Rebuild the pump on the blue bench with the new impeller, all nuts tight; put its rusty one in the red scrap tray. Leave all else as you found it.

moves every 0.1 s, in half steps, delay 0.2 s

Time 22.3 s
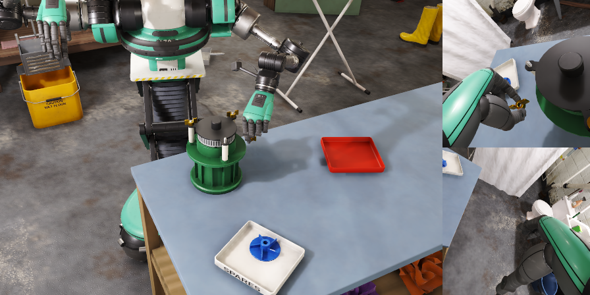C539 R391638537500600501512501401096t515488623i521606624m504606625r487607622l472604602e326636598 L526698508500600500537499593004t516467624i515439625m506456566r490459560l479460554e564676604

L560594527500480500500
L558596525500480500500
L556596524500482500500
L552592522500482500500
L541582519500484500500
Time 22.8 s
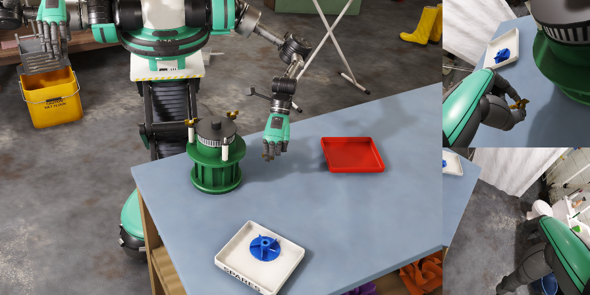C539 R391638537500600501512501401096t515488623i521606624m504606625r487607622l472604602e326636598 L541722514500600500522500598004t516467624i515439625m506456566r490459560l479460554e568678619

L527570512500488500500
L512550507
L504534502
L500516500
hold
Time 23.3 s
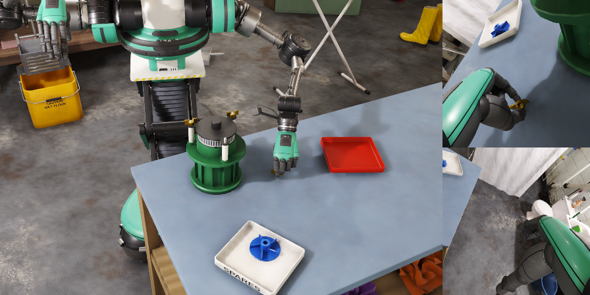C539 R391638537500600501512501401096t515488623i521606624m504606625r487607622l472604602e326636598 L547737517500600500513500599004t516467624i515439625m506456566r490459560l479460554e568681623

L500500500
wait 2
Lt500496499i500504499
Lt500499500i500501500
Lt500501500i500499500
Lt500501500i500499500
L500500500t500502500i500498500
Lt500502500i499497500
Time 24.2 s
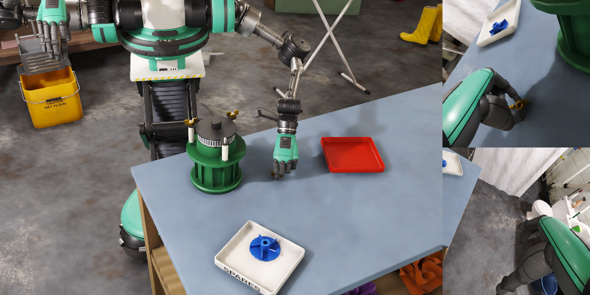C539 R391638537500600501512501401096t515488623i521606624m504606625r487607622l472604602e326636598 L547738517500600500514500599007t515469624i515438626m506456566r490459560l479460554e568682623

Lt500504500i499495500m500500502r500500501l500500501
Li500494500m500499503r500501503l500501502
Lt500503500m500499504r500501505l500501504
Li500499500m500499503l500501504
L500496500l501501502
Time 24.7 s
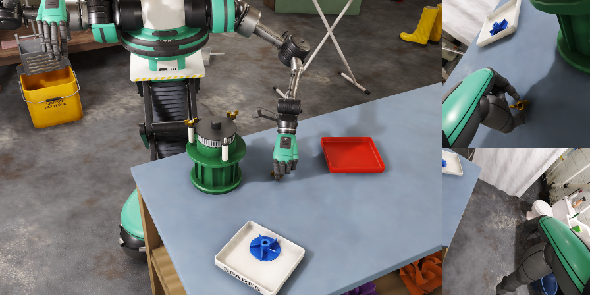C539 R391638537500600501512501401096t515488623i521606624m504606625r487607622l472604602e326636598 L547738517500600500514500599014t515473624i515432625m507455569r490460562l478461556e568682623

L500478500m500500502r500500502l501500502
L498456502500498500500
L492436503500492500500
L481424509500488500500m500500502e516470505
L469410512500482500500
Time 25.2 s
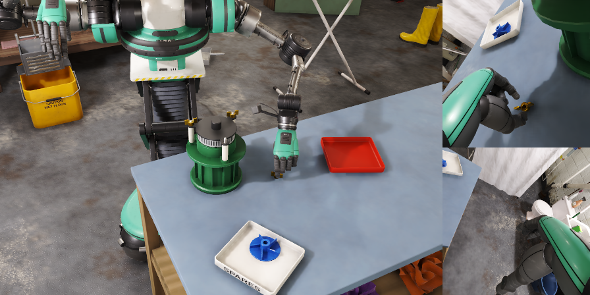C539 R391638537500600501512501401096t515488623i521606624m504606625r487607622l472604602e326636598 L547731517500600500511500599015t515473624i515432626m507455572r490460566l479461560e569679623

L459400517500478500500m500501501
L452394518500476500500m500501501
L452396520500476500500
L450396520500476500500
L448398522502476500500
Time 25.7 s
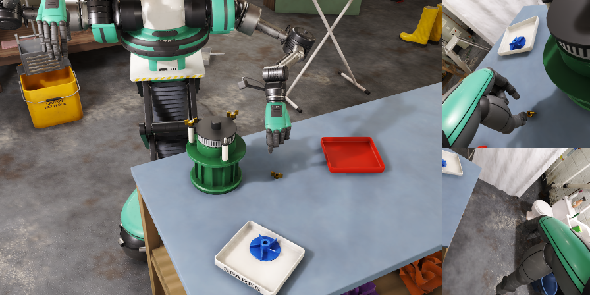C539 R391638537500600501512501401096t515488623i521606624m504606625r487607622l472604602e326636598 L537707521500600500493501600014t515473624i515432626m507456574r490460566l479461560e571673622

L446398522502478500500
L442402524502478500500
L438414525500478500500
L436432525502480500500
L440466523502484500500e478488444
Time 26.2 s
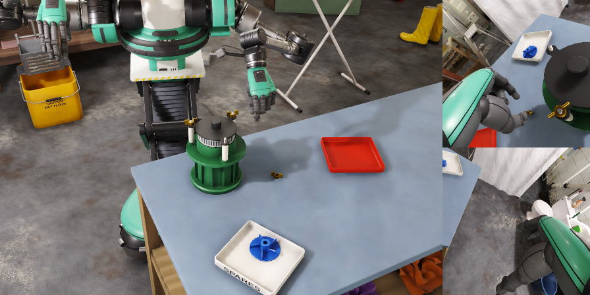C539 R391638537500600501512501401096t515488623i521606624m504606625r487607622l472604602e326636598 L523682527500600499473501596014t515473624i515432626m507456574r490460566l479461560e567673608

L446496520502488500500e489482465
L454516519500490500500e494482479
L465518515500492500500e495486486
L479514510500494500500e499492492
hold
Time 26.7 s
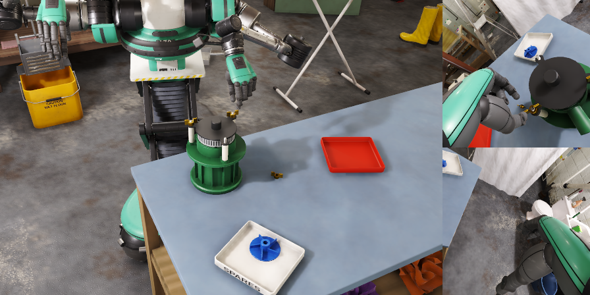C539 R391638537500600501512501401096t515488623i521606624m504606625r487607622l472604602e326636598 L511680533500600499462501592014t515473624i515432626m507456574r490460566l479461560e564670599

hold
hold
L498512504502502500500t500504500i500497500e507492509
L497526508t500509500i500492500e513488515
L497536508502502500500e513494519
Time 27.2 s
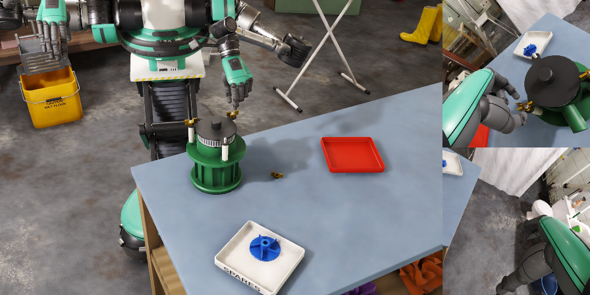C539 R391638537500600501512501401096t515488623i521606624m504606625r487607622l472604602e326637598 L509682533500600500461500592015t515474624i515432626m507456574r490460566l479461560e564669599

L502536506
L511522513
L520510526
L515500537
L499498542
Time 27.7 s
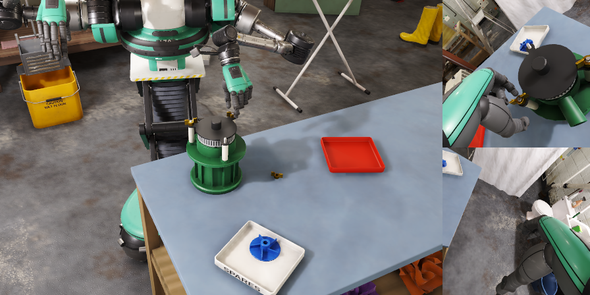C539 R391638537500600501512501401096t515488623i521606624m504606625r487607622l472604602e326636598 L511688536500600501462499592027t515482624i515424626m507456574r490460566l479461560e568668606

L479498535
L464498523
L458498503i500505499
L459500485
L472500468i501505500
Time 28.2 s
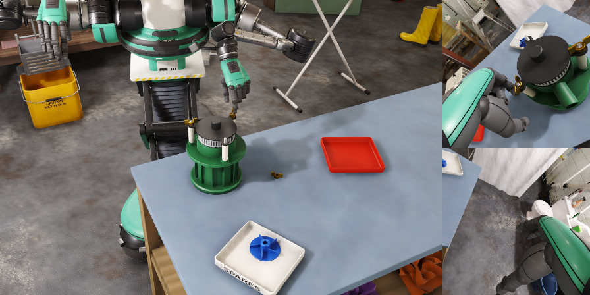C539 R391638537500600501512501401096t515488623i521606624m504606625r487607622l472604602e326636598 L507688543500600501461500592028t515482624i514422625m507456574r490460566l479461560e567669605

L487500457i502503500
L511502457i502500500
L529502466i501497501
L543502487i500495501
L546500506i500493501
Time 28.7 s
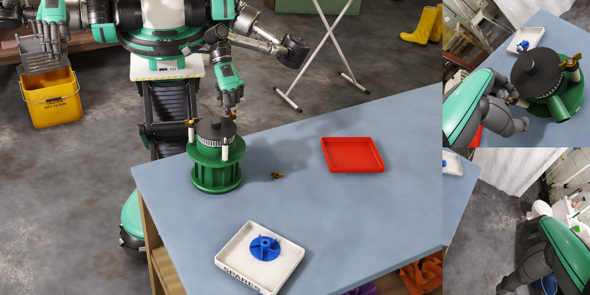C539 R390638537500600501512501401096t515488623i521606624m504606625r487607622l472604602e326636598 L505688535500600501462499592024t515482624i516430625m507456574r490460566l479461560e564670600

L536500527i499494500
L521500540e525480540
L499500542i498499500
L479498535i499502500
L462498519i499505500
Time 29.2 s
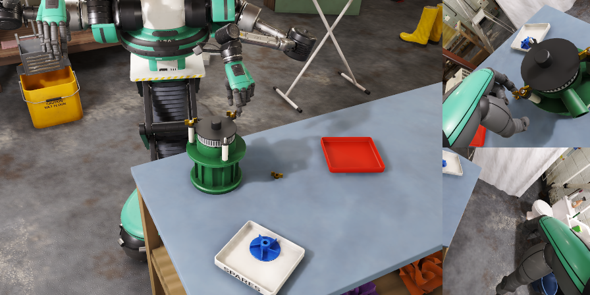C539 R391638537500600501512501401096t515488623i521606624m504606625r487607622l472604602e326637598 L512688541500600500462500592030t515482624i515419625m507456574r490460566l479461560e570667608

L458498503
L461498481i501507500
L469500465i502506500
L489500457i502504500
L511502457
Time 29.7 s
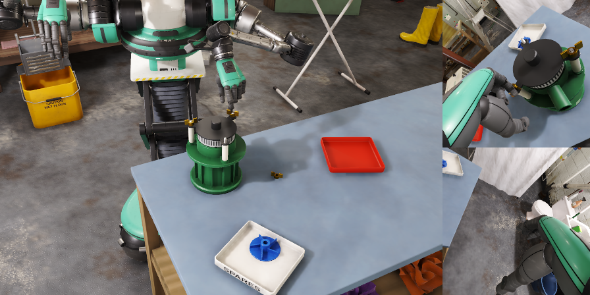C539 R391638538500600500512500401096t515488623i521606624m504606625r487607622l472604602e326636598 L504688541500600500461500592026t515483624i514427625m507456574r490460566l479461560e564670600

L531504468i501497500
L543504485500500502500i500495500
L543502509i500493501
L538500527i499494501
L519498540
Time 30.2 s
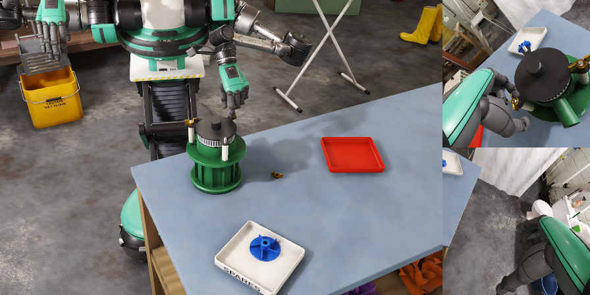C539 R390638537500600501512501401096t515488623i521606624m504606625r487607622l472604602e326637598 L509688535499600501462499592026t515482624i516426625m507456574r490460566l479461560e567669603

L499500542i498500500
L477498534
L464498519i499505499
L458498499i500506499
L461500481i501507499
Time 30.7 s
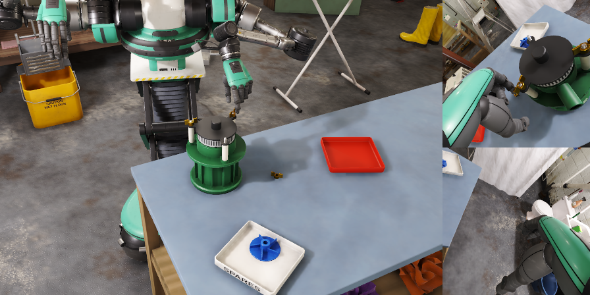C539 R391638537500600501512501401096t515488623i521606624m504606625r487607622l472604602e326636598 L508688543500600500461500592030t515482624i514419626m507456574r490460566l479461560e568668607

L475500464i502505499
L491500457i502503500
L513504459i501499500e500492496
L533504468i501497501
L543504487i500494501
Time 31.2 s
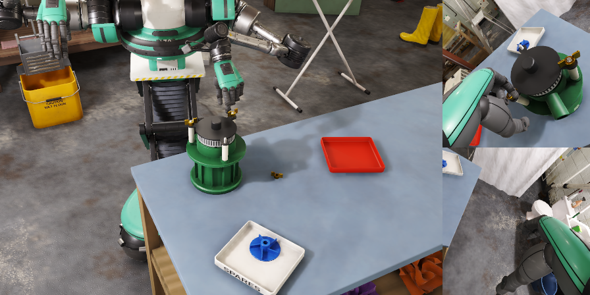C539 R391638538500600501512500401096t515488623i521606624m504606625r487607622l472604602e326636598 L504687536500600500461500592024t515483624i515430624m507456574r490460566l479461560e564670599

L546502508i500493501
L534500529i499495501
L519498542i499496501
L497498542i498500500
L477500534
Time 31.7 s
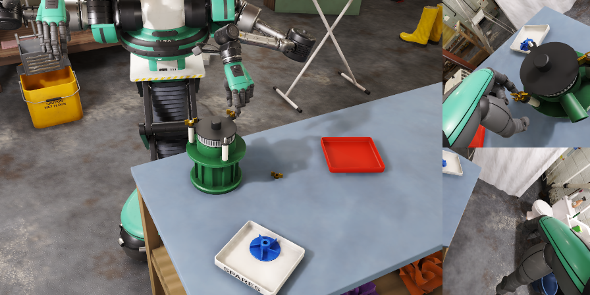C539 R391638537500600501512501401096t515488623i521606624m504606625r487607622l472604602e326636598 L512688539500600500462500592029t515482624i516420626m507456574r490460566l479461560e569667608

L463500515i499505499
L456498497i500507500
L464498477i501507500
L475500464i502505500
L497500458
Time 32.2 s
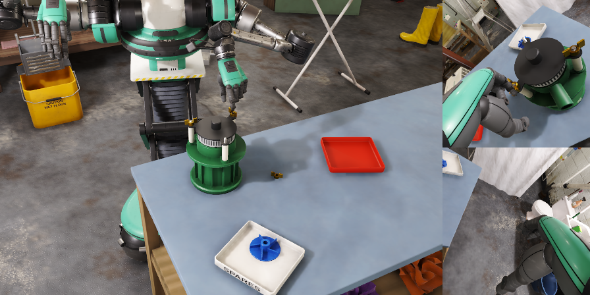C539 R391638537500600501512501401096t515488623i521606624m504606625r487607622l472604602e326636598 L504688542500600500461499592027t515483624i514424626m507456574r490460566l479461560e565670602

L517500461i500499500
L534498477i500498500
L542500495
L537498515
L526500526
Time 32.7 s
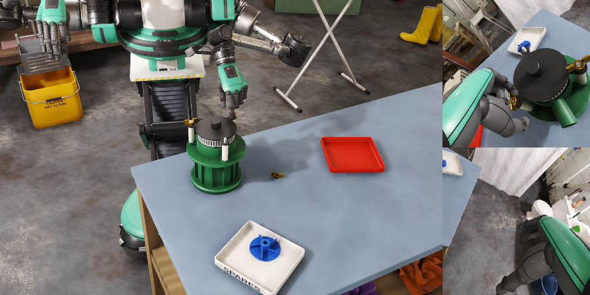C539 R391638537500600501512501401096t515488623i521606624m504606625r487607622l472604602e326636598 L508688535500600501461499592027t515482624i515424625m507456574r490460566l479461560e566669602

L509500511
L497502486
L492502471
L492504471
L495504484
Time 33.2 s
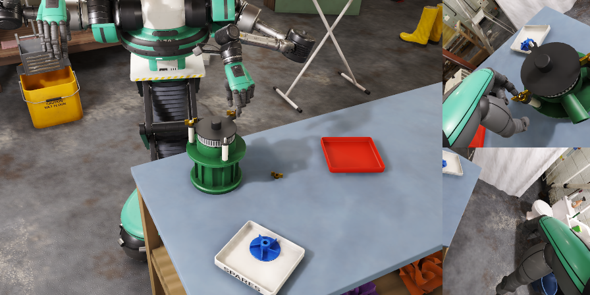C539 R391638537500600501512501401096t515488623i521606624m504606625r487607622l472604602e326636598 L511688535500600501462499592027t515482624i515424625m507456574r490460566l479461560e567669604

L496500494
hold
hold
hold
Lt500495500i500505500
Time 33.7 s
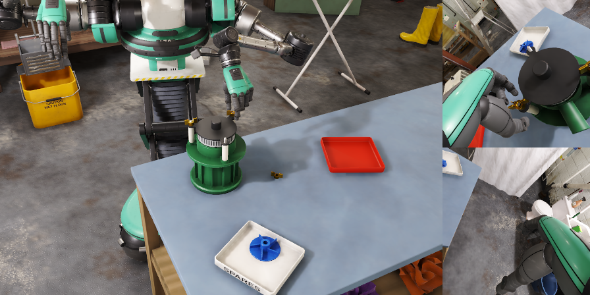C539 R391638537500600501512501401096t515488623i521606624m504606625r487607622l472604602e326636598 L510688532500600501462499592027t515482624i515424625m507456574r490460566l479461560e566669602

hold
Lt500495500i500505500
Lt500496500i500505500
Lt500496500i500505500
Lt500496500i500505500
Lt500496500i500505500
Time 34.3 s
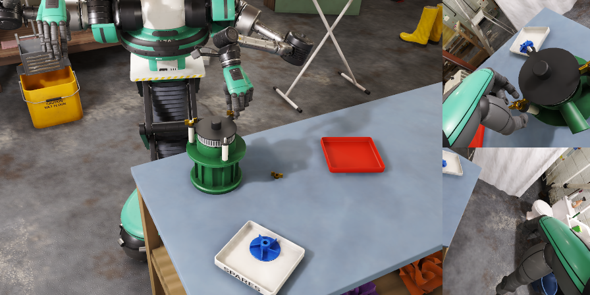C539 R391638537500600501512501401096t515488623i521606624m504606625r487607622l472604602e326636598 L510688532500600501462499592017t515476624i515432625m507456574r490460566l479461560e566669602

Lt500496500i500505500
Lt499496500i500505500
Lt500496500i501505500
Lt500496500i500501500
Lt500495500
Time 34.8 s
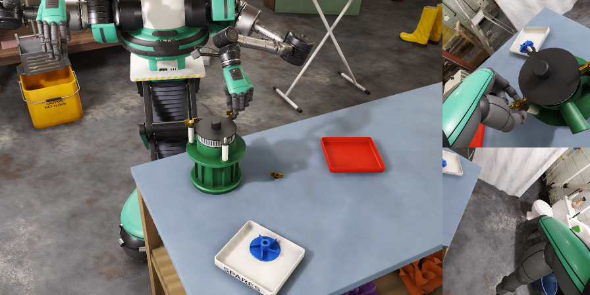C539 R391638537500600501512501401096t515488623i521606624m504606625r487607622l472604602e326636598 L510688532500600501461499592008t515470624i515438626m507456574r490460566l479461560e566669602

Lt500495500
Lt500497499i501506499
Lt500497499i501509498m500500497r500500497l500500498
Lt500496499i501510498
L500492500t501495499m500500497r500500497l500500497
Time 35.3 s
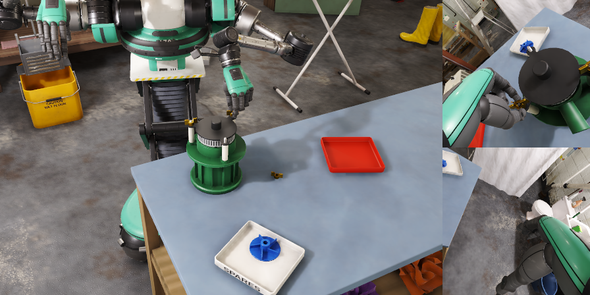C539 R391638537500600501512501401096t515488623i521606624m504606625r487607622l472604602e326636598 L510688532500600501461499592005t515467625i515439626m507456573r490460565l479461559e566669602

L500478502t501494498m500500497r500500497e501486492
L506466502i501507498m500500497l501499498
L516464501500502500500m500500497r500499498l501499498
L532482500500506500500r500499498
L548512500500508500500l500499498
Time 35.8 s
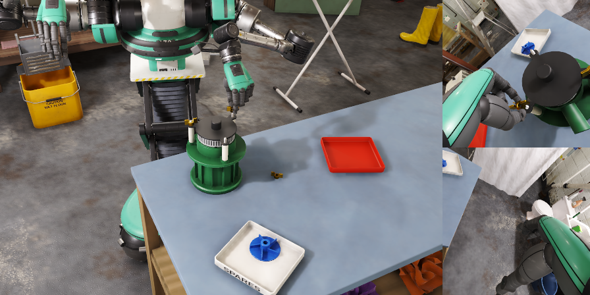C539 R391638537500600501512501401096t515488623i521606624m504606625r487607622l472604602e326637598 L512683532500600501462499592005t515468624i516440626m507456568r490460561l479460555e567667602

L560548501500510500500
L564576501500512500500
L562596501500512500500
L558604500498512500500
L554608500498514500500
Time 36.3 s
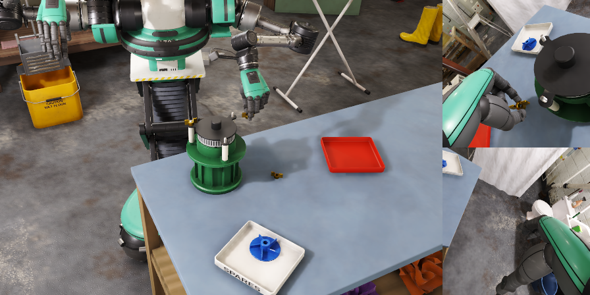C539 R391638537500600501512501401096t515488623i521606624m504606625r487607622l472604602e326637598 L526696532500600501470499596005t515468624i516441626m507456567r490459560l479459554e574664619

L554608500498514500500
L550608500500514500500
L548610502500514500500
L540602501498512500500
L530588500498508500500
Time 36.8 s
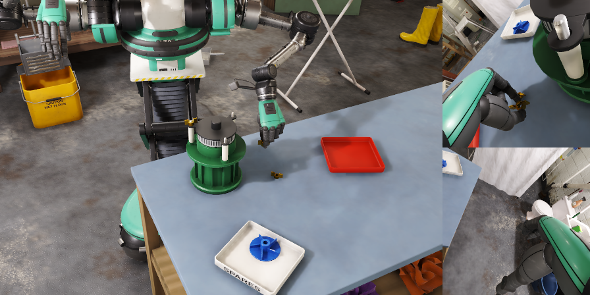C539 R391638537500600501512501401096t515488623i521606624m504606625r487607622l472604602e326637598 L539723532500600501482499598005t515468624i516441626m507456567r490459560l479459554e576662630

L516564499498506500500
L506542500
L500522500
hold
hold
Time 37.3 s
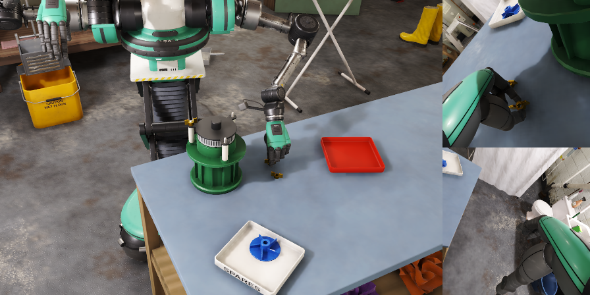C539 R391638537500600501512501401096t515488623i521606624m504606625r487607622l472604602e326637598 L543738532500600500487500599005t515468624i516441626m507456567r490459560l479459554e575665630

hold
Lt501497499i501503499
Lt500501500i500501500
Li500499500
Lt500501500i500498500
Lt500501500i499497500
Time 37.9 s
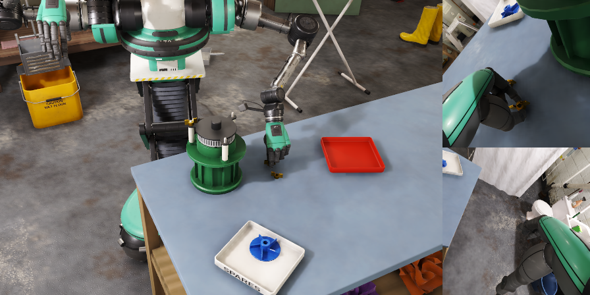C539 R391638537500600501512501401096t515488623i521606624m504606625r487607622l472604602e326637598 L543738532500600500487500599006t515470625i516440626m507456567r490459560l479459554e575666630

Lt500503500i499497500
Lt500505500i499491500m500500502r500500502l500500502
Lt500503500i499491499m500500505r500502503l500501504
Li500492499r500502503
Li500499500m499501504r500501503l501502503
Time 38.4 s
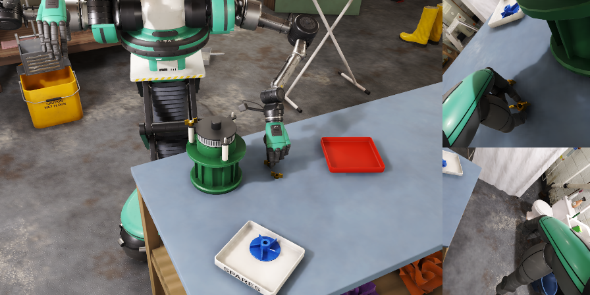C539 R391638537500600501512501401096t515488623i521606624m504606625r487607622l472604602e326637598 L543738532500600500487500599013t514474625i515434626m507456568r490459561l478459555e575666630

L500488500i500502500m499500502l501501502
L500468500m500500502
L500442500i500502500r500499501l500500501
L496420500500498500500m500500501r500499501
L486402497r500499501
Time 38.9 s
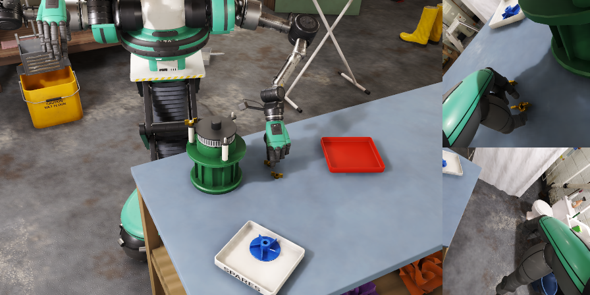C539 R391638537500600501512501401096t515488623i521606624m504606625r487607622l472604602e326637598 L543735532500600500487500599015t514474625i515431625m506457574r490461564l479461559e576663631

L476392496502496500500r500500501
L464388493502496500500e501486482
L452390492
L443394490500498500500
L433400489500496500500
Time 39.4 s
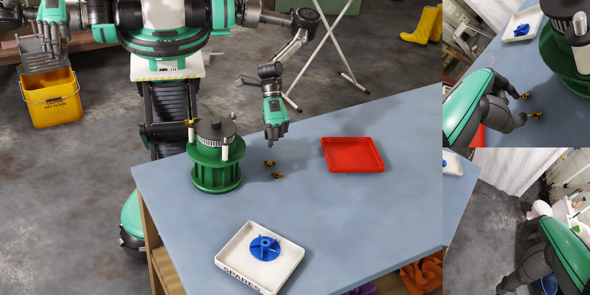C539 R391638537500600501512501401096t515488623i521606624m504606625r487607622l472604602e326637598 L537709531500600500484500599015t514474625i515432625m506457574r490460566l479461559e577658628

L427406486
L419412486500496500500
L411422485
L403434484502496500500
L395454484
